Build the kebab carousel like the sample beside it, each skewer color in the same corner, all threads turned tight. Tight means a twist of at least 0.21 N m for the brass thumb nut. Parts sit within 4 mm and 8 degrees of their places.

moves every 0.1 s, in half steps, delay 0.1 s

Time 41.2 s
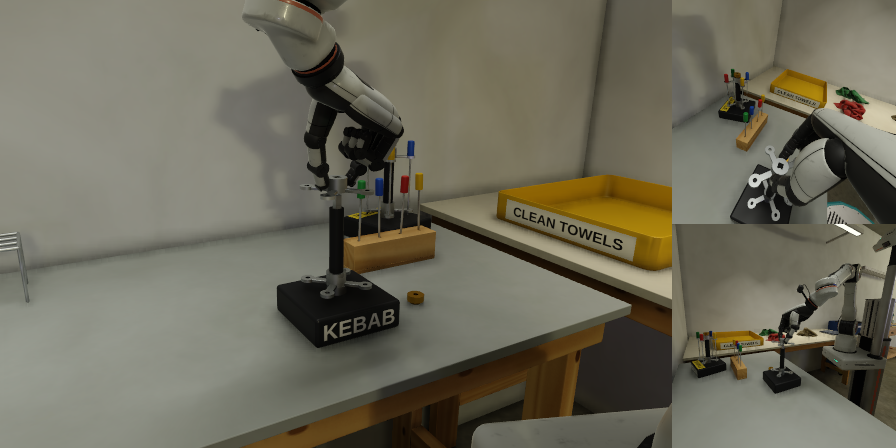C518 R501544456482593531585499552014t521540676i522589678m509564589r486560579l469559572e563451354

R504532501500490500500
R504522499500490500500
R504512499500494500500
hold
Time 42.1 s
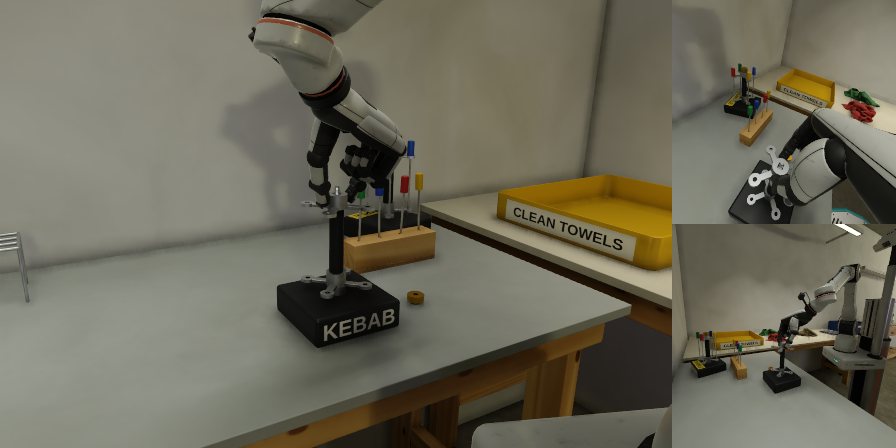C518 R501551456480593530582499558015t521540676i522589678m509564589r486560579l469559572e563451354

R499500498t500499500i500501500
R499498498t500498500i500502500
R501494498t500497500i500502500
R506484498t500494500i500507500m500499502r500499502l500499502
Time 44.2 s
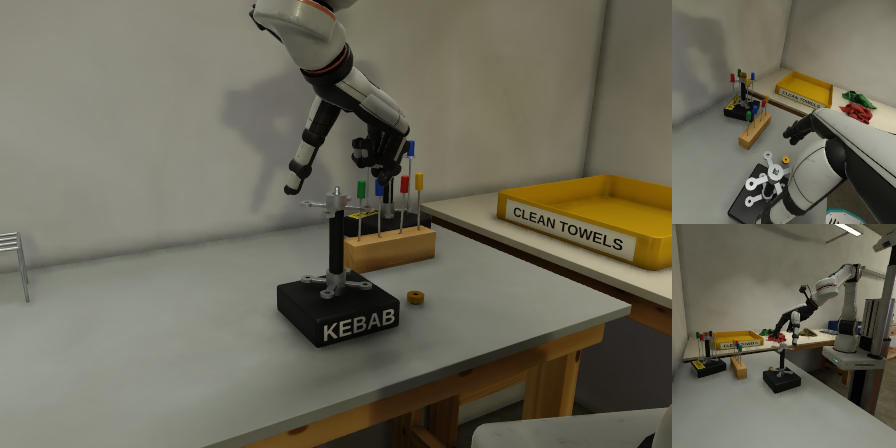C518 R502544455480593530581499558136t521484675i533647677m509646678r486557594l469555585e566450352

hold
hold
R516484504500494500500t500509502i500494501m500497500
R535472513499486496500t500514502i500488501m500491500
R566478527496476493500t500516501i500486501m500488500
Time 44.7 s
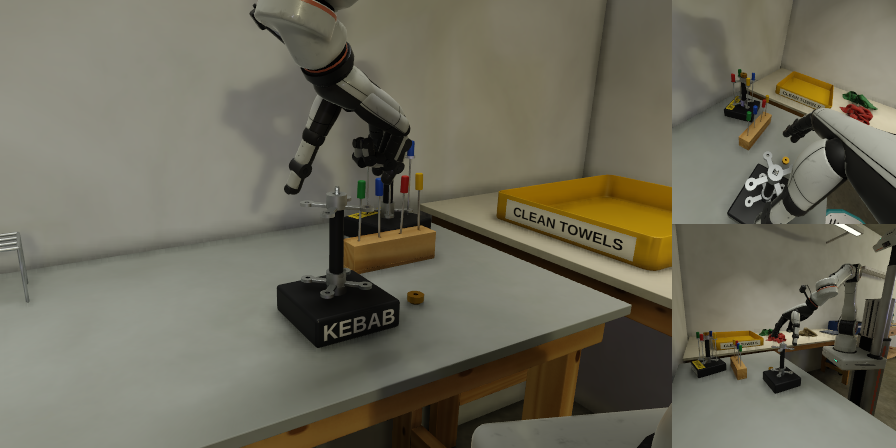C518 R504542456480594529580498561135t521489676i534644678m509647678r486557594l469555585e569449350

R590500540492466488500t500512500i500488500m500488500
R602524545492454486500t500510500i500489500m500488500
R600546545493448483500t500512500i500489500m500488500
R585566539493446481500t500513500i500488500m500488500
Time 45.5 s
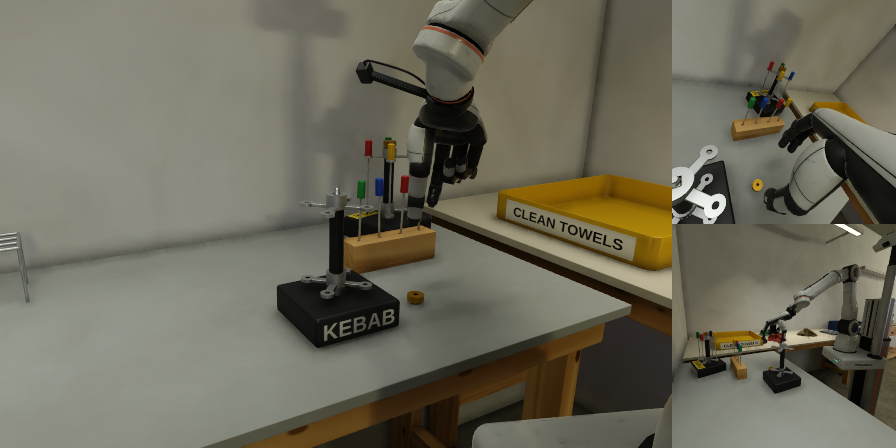C518 R537564471492600504518497598072t521520677i534612678m509615678r486557594l469555585e576449355

R510602508497464488500t500502500i500497500m500495500
R502580501498476492500t500499500i500499500m500499500
R498554501499486496500t500504500i500498500m500497500r500500498l501501498
R498526499t500501500i500499500m500499500r499500500l501500500
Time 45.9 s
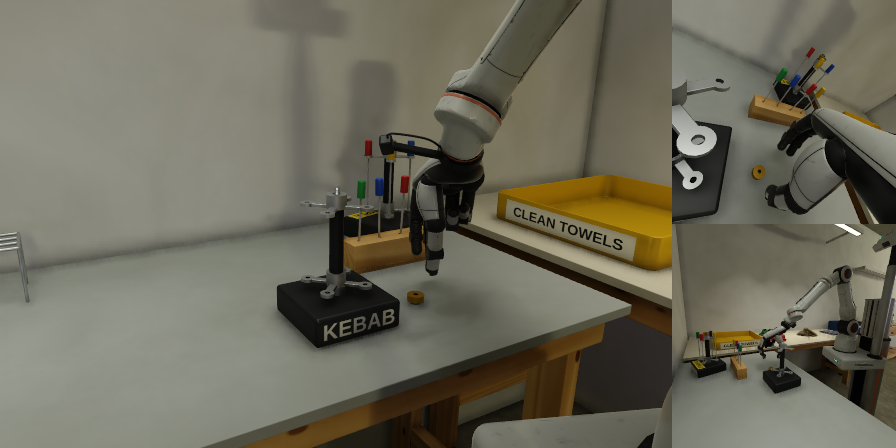C518 R539584473500600500495500600066t521522677i534610678m509609678r486557594l469555585e573453367

Rt500502500i500498500
Rr500500501l500500501
hold
R499500498t500503500i500497500m500498500
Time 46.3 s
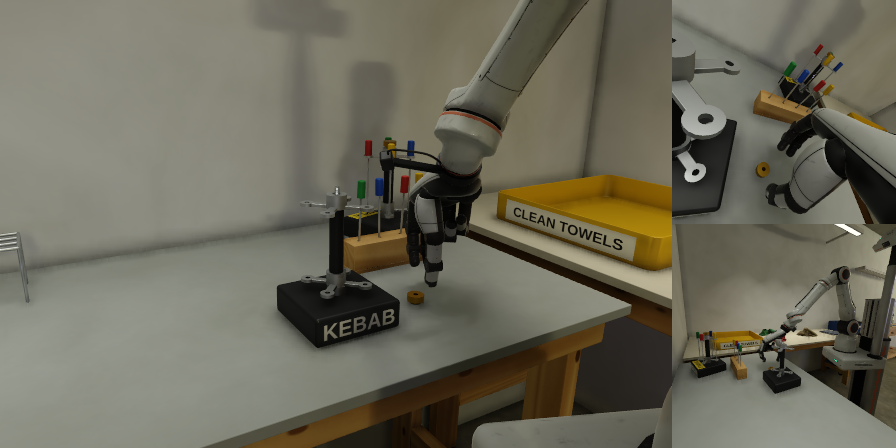C518 R538586473500600500493500600062t521524677i533608678m509608678r486557594l470555585e573453367

R496512499t500505500i500495500m500495500
R491526496t500505500i500494500
R488534495t500505500i500494500m500495500
R488536495t500505500i500494500m500495500
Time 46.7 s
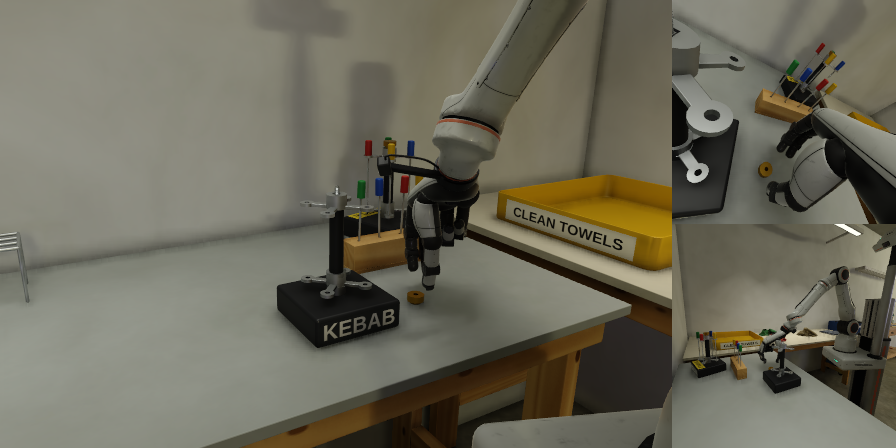C518 R537590472500600500493500600052t521529677i533602678m508604678r486557594l470555585e571455371

R491534496t500504500i500494500m500495500
R493528498t500505500i500494500m500495500
R496518499t500505500i500494500m500495500
R498510499t500505500i500494500m500495500
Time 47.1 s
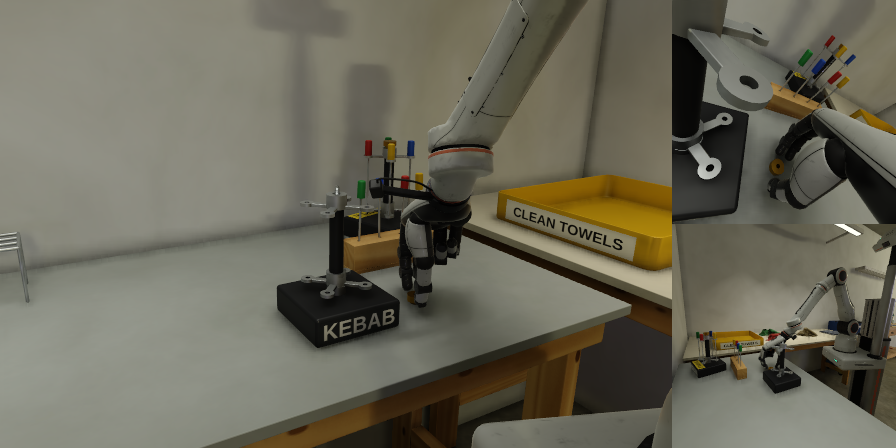C518 R535597472500600499493501600040t522535677i533594678m508597678r486557594l470555585e568457375

R499506498502500499500t500505500i500494500m501495500
R502500499t500505500i500494500m501495500
Rt500506500i500494500m500495500
Rt500506499i500494499m500495500
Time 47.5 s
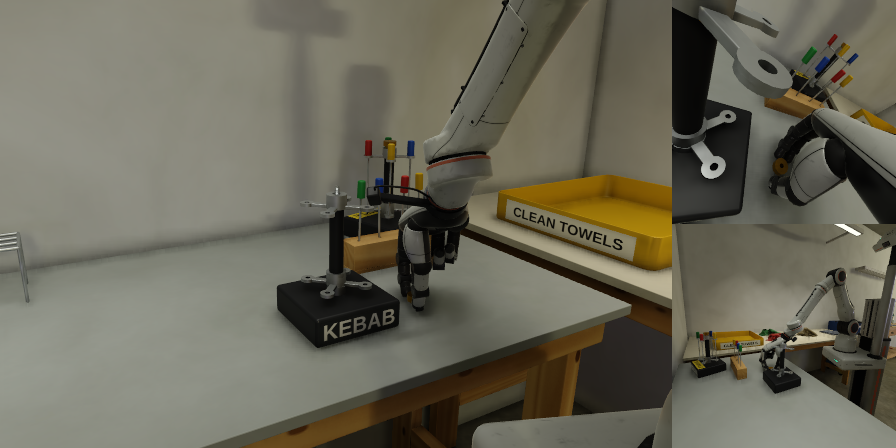C518 R534598472500600500493500600027t522540677i534587678m509591678r486557594l470555585e568457375

Rt500506499i500494499m500495500
Rt500502500i500499500m500495500
Rt500503500i500499500m500500499
Rt500507498i499498499m500499499r500500498l501500498
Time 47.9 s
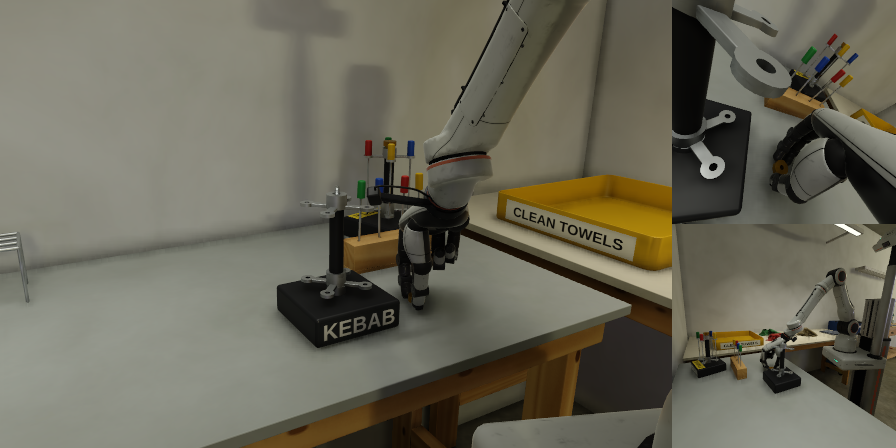C518 R534598472500600500493500600021t522542677i534583678m509586678r486557594l470555585e568457375

Rt500511497i499496498m500497498r500500496l501500496
Rt501511497i499495498r500500496
R502494499m499495499r500500496l501501496
R502476499t501508498r500500496l501501496
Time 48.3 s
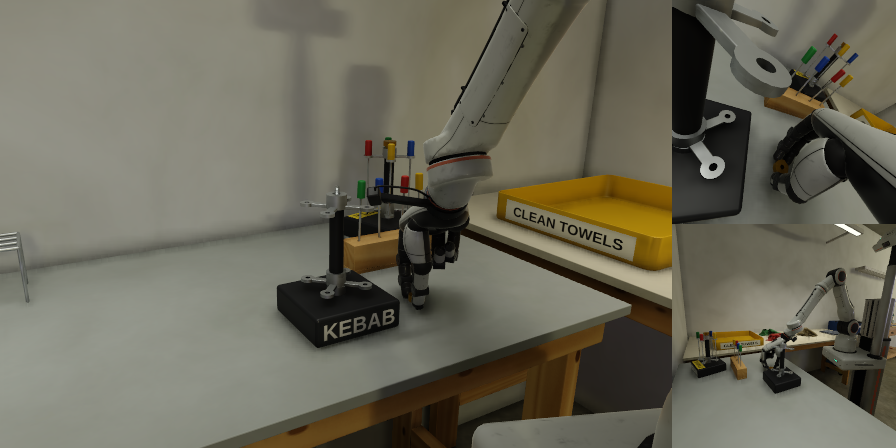C518 R534598472500600500493500600020t521544677i534583678m509587678r486557590l470556581e568457375

R501458498r500500496
R501456496500494500500t501507498i499496499m500496498r500501496l500501497
R501464496498488501500r500501496l500501497
R499470498498486501500r500501496l500501497
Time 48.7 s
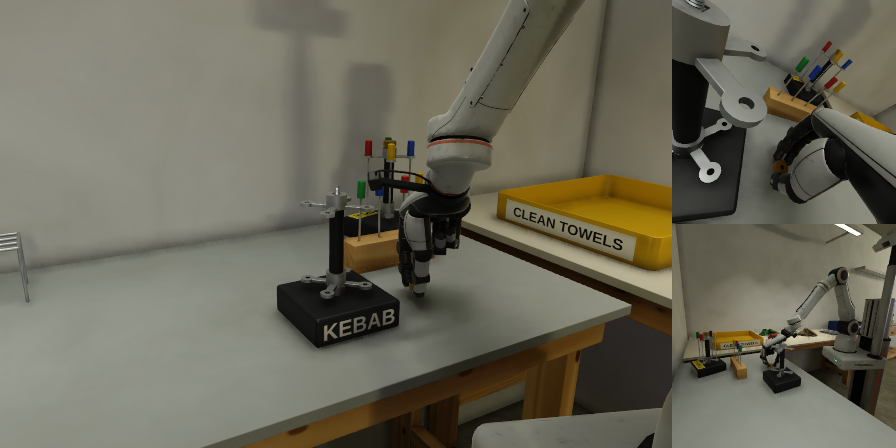C518 R534591472500600500490500600020t522543676i534583678m509587678r486558585l470557577e571454370

R499472498500486500500m500497499r499501497l500501497
R499472498500486500500r499502498l500501498
R501470498500486500500
R501472498500486500500
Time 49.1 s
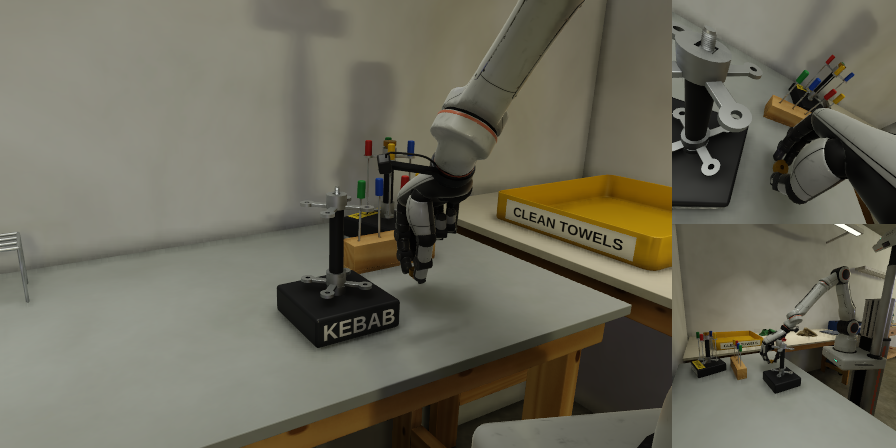C518 R534585472500600500480500598020t522543676i534583678m509587678r486559581l469559573e573453366

R499474498500484500500t500507499r500501500
R497478497498484501500
R497478497499484502500
R497478497501482502500l500500501
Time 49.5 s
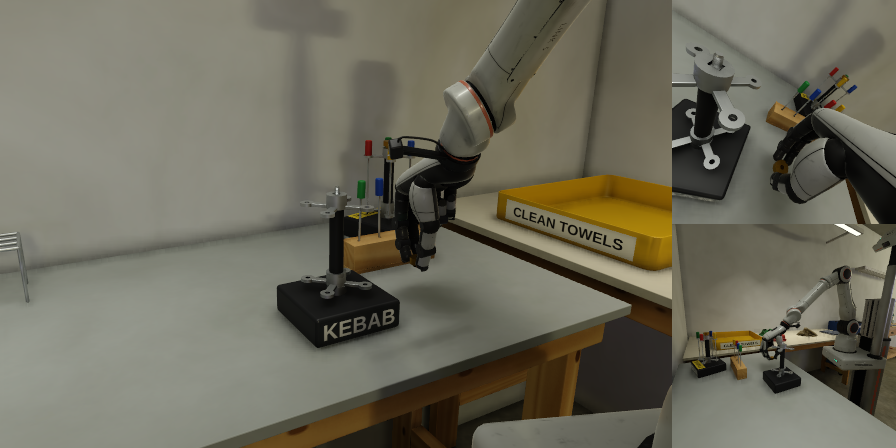C518 R534580472501600500469500595020t521543677i533583678m509587678r486560581l469559573e575452364

R498478499500484500500
R497478497500484500500
R497478497500484500500
R497476497501482502500
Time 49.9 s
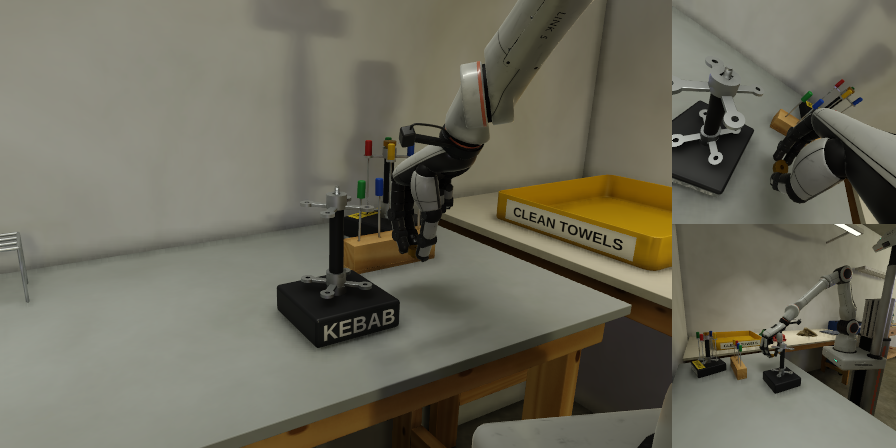C518 R533575471501600500458500591020t521543677i533583678m509587678r486560581l469559574e576451362

R495468497499472502500
R493460496498462501500
R491456496500458500500
R486450495501450502500
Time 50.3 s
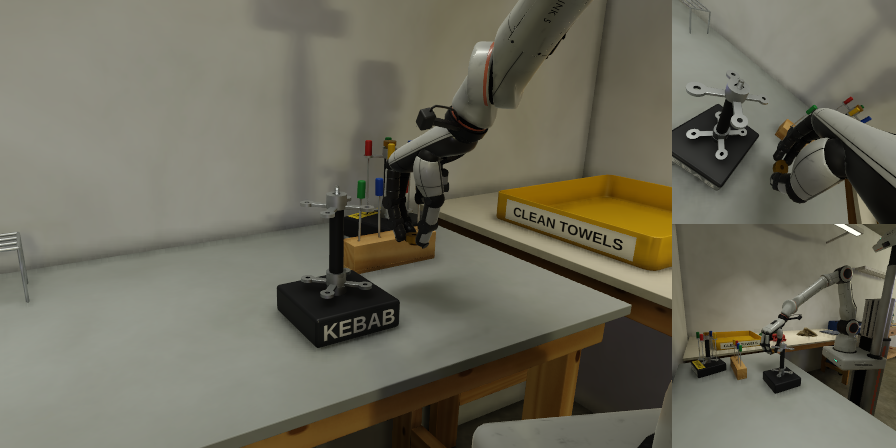C518 R531568471501600500438500579020t521543677i533583678m509587678r486560581l469559574e578451362

R481444493501440502500
R479444491498436501500
R477444492498434501500
R475448490498434501500
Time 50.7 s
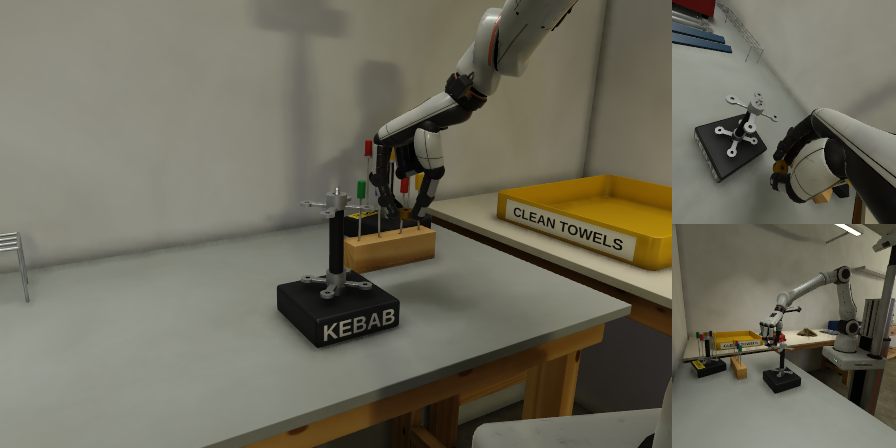C518 R527557470500600501410500544020t521543677i533583678m509587678r486560581l469559574e578452367

R474450489498434501500
R470454488496436499500
R467456486496436499500
R461458486498436499500
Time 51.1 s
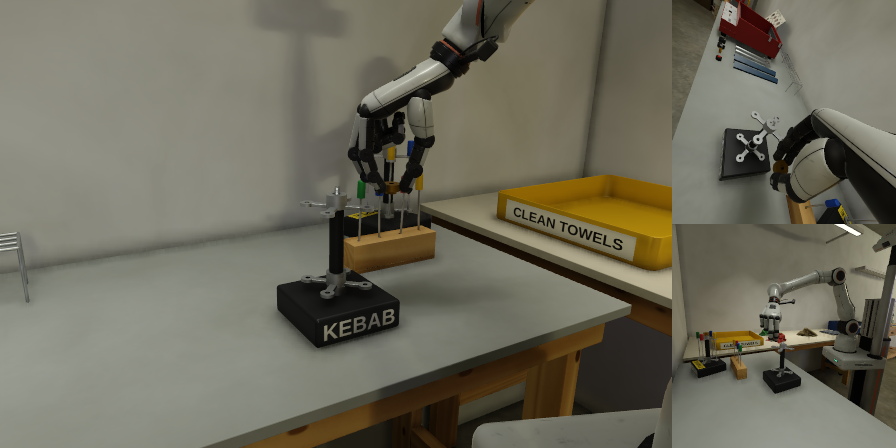C518 R520546468500600502400500496020t521543677i533583678m509587678r486560581l469559574e574457377

R458460485498436499500
R450462483498434499500
R445466480498436499500
R435476476497438497500
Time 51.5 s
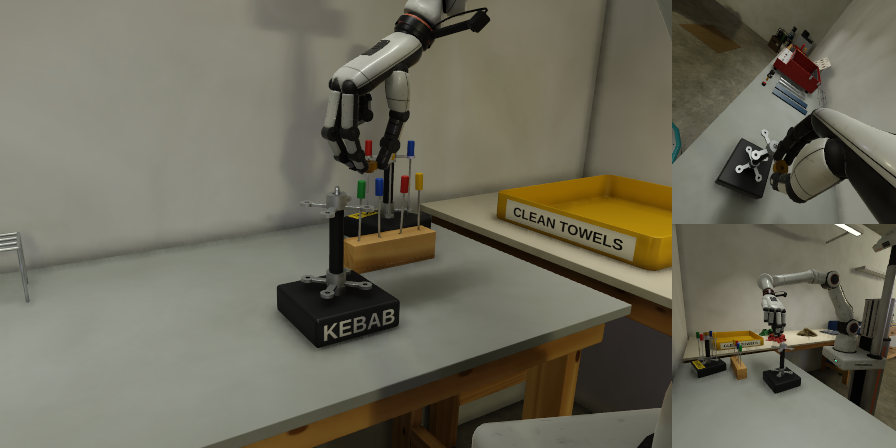C518 R509537465499600502414500449020t521543677i533583678m509587678r486560581l469559574e566465388

R429488476497440497500
R443510482497454497500
R468528488497472497500
R490524492498486499500
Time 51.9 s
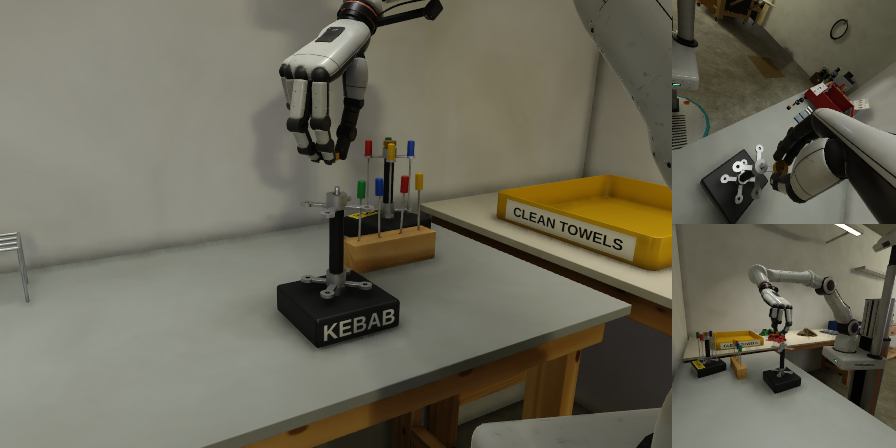C518 R496536461500600501440501420020t521543677i533583678m509587678r486560581l469559574e556476396

R499508496
hold
hold
R516502489
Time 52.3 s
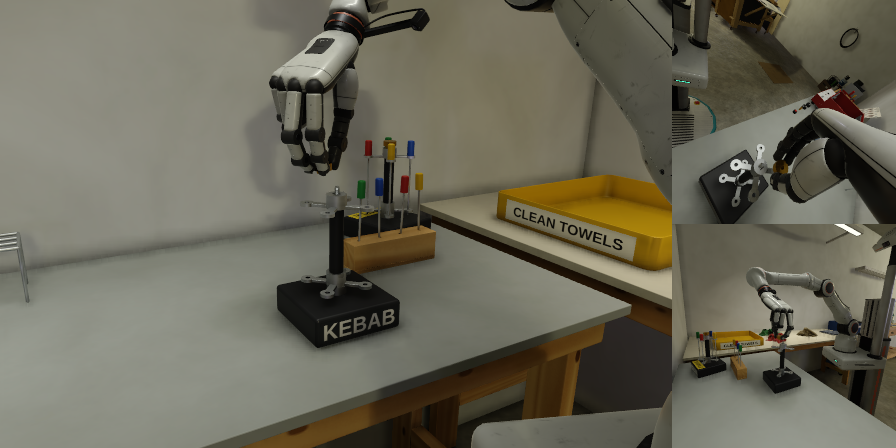C518 R495539460500600500443500418020t521543677i533583678m509587678r486560581l469559574e555477397

R528508480
R529512477
R524516481
R514518490
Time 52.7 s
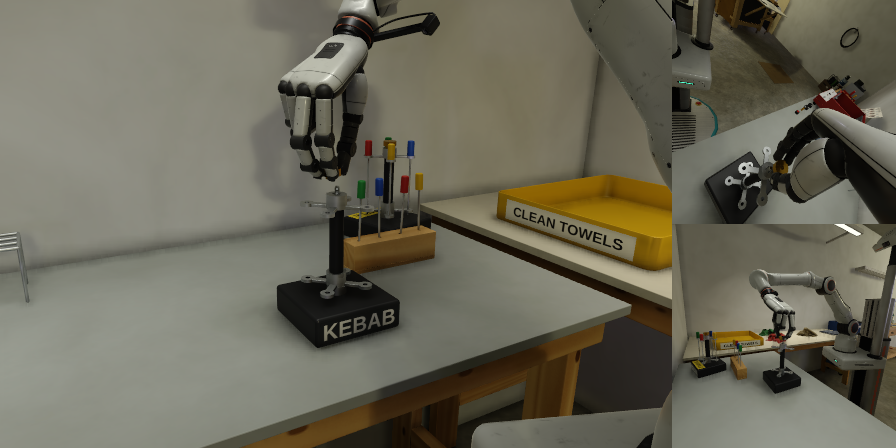C518 R500541457500600500443500418020t521543677i533583678m509587678r486560581l469559574e558471393

R507518496499500498500
R501510498
R501502498
hold
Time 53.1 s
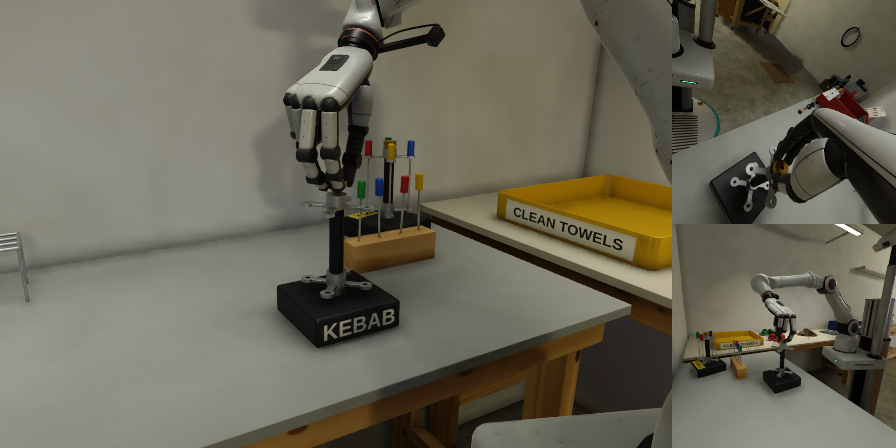C518 R501544456501600500443500418020t521543677i533583678m509587678r486560581l469559574e558471393

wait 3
R501496498
hold
hold
R501498498t502511497m500495498l501500500
R501500498500504500500t502513496i499495498m500494497l501500499
R501500498500534500500r500501499
R501500498500566500500t502514497i499494499m499493498r500501498
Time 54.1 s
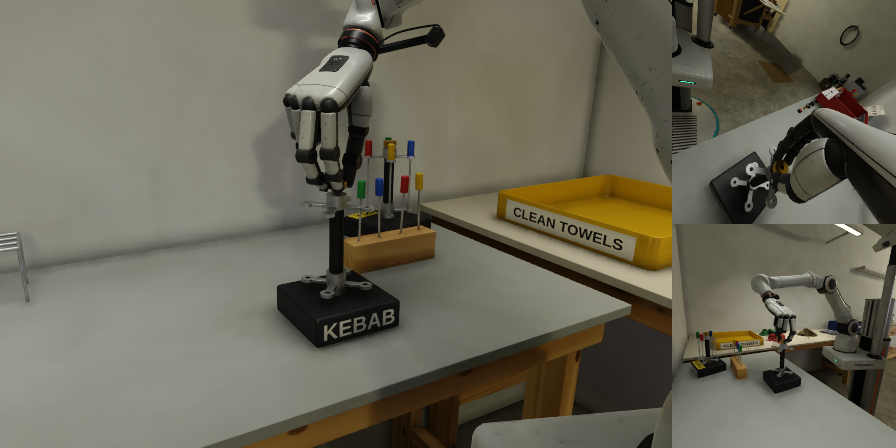C518 R501545456501600500434501425019t522544676i533582677m509586677r486560581l469559573e560469391

R501500498502582501500t501514497l500501499
R501500498502588501500
R501502498502592501500
R504502499503592503500
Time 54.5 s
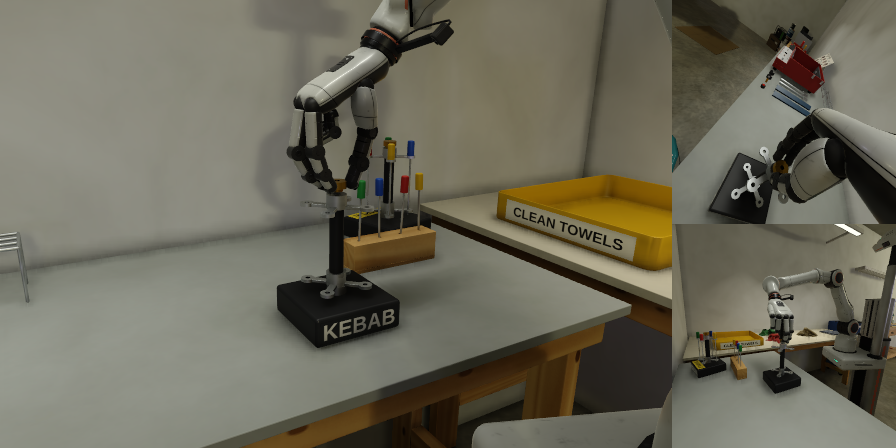C518 R500545456502600499402502480019t522543677i533582678m508585678r486561580l469560572e568457375

R504502499503586503500
R503502497504574501500
R503502497504564499500
R503502497502558499500
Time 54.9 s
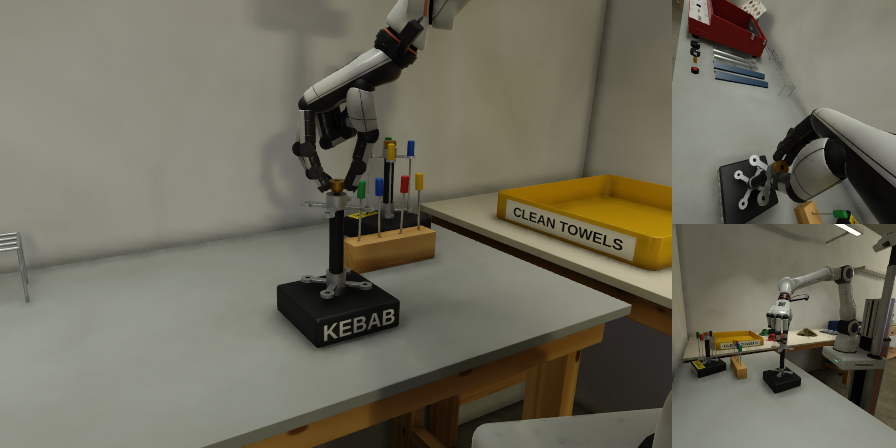C518 R500545456501600499407501536019t521544677i533582678m508586678r486561580l469560572e574451360

R504502499502556499500
R504502499502548499500
R503502497504542499500
R505502496501542498500
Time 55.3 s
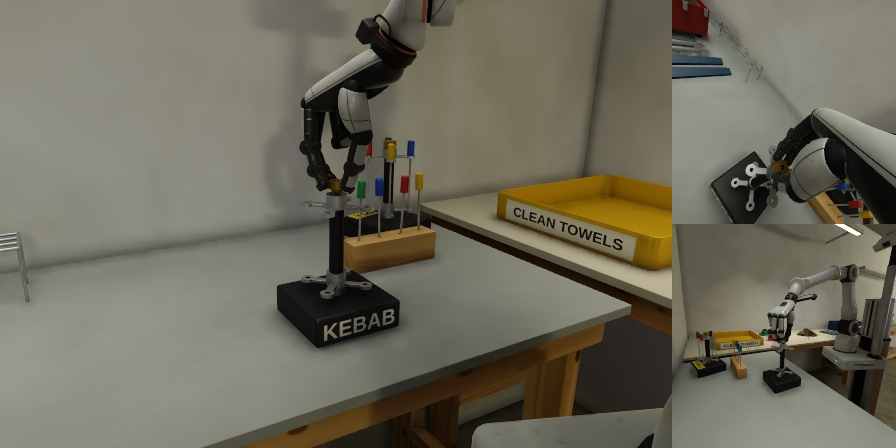C518 R500545456499600499426500568019t521544677i534582678m508586678r486561580l469560572e576449352

R505504496501542498500
R504504499501542498500
R504504499501542498500
R504504499499542498500
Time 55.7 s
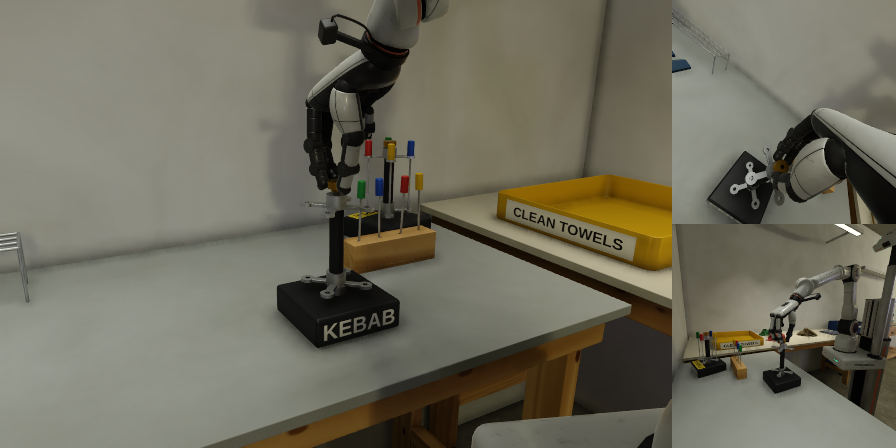C518 R500545456499600499451500587019t522544677i534583679m508587678r486561580l469560572e576448349

R506504498499542498500
R506504498499542498500
R505504496501548498500
R506504498501558498500
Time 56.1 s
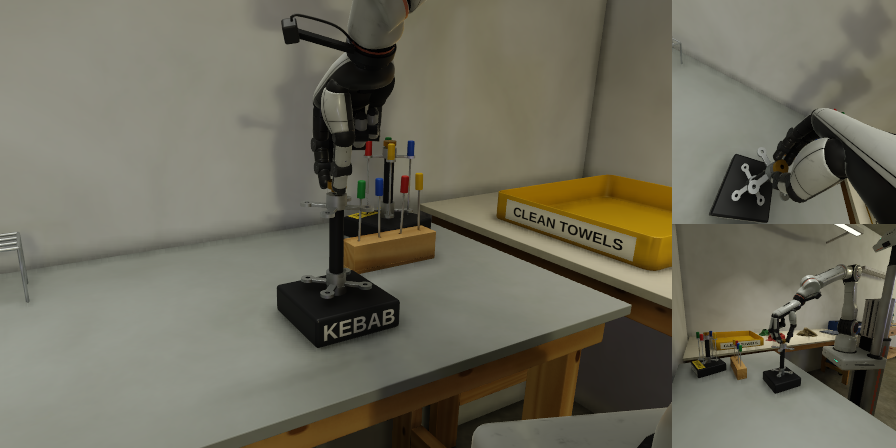C518 R500545456499600500482500598019t522545677i534583679m508587678r486561580l469560572e574448349

R506504498499566498500i499492497m500492496
R504502499499574496500
R504504499499586496500
R506502498499596496500
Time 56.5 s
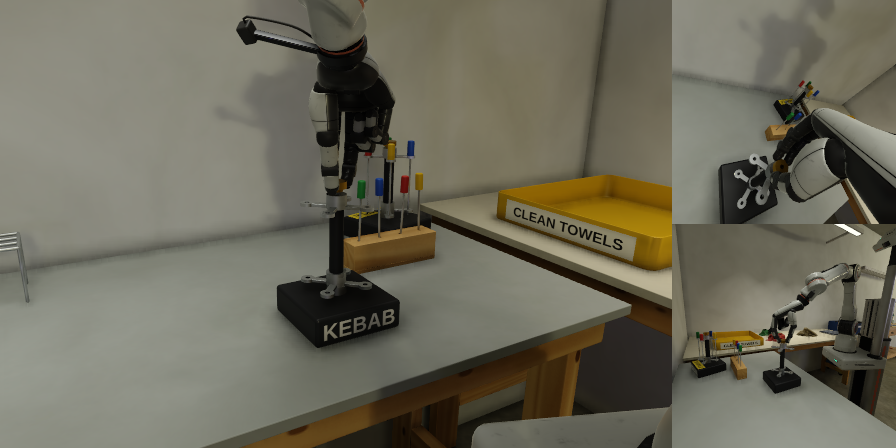C518 R500545457498600500537500593019t522545677i534583678m509587678r486561580l469560572e565451355

R506502498498598499500
R505502496498598499500
R505502496497594497500
R503504497497594497500
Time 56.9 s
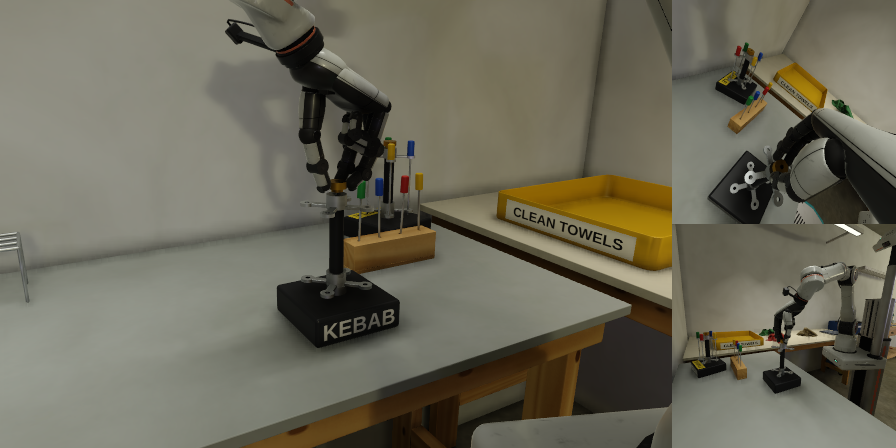C518 R500545457498600501589501545019t523544677i534582678m509586677r486561580l469560572e550460368

R503504497498592499500
R505502495496590499500t499513497m500493498
R503504495496564501500
R501504496498530501500
